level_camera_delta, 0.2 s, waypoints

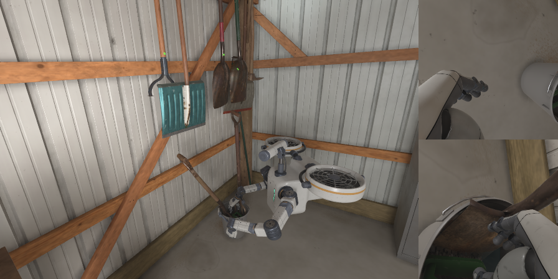R 181 1224 1626, 28 92 27, -95 30 -6, 52, tips 16 30 124, 22 104 125, 4 89 125, -13 90 122, -27 92 108. L 124 1060 1221, 48 36 80, 50 -86 8, 96, tips 15 12 123, 21 -106 124, 4 -106 125, -13 -107 122, -28 -104 102. Camera 1533, -2 31 95, 100 5 0

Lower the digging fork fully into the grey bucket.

R495473486500507499499t499501500i500502499m500500500r500500500l500500500
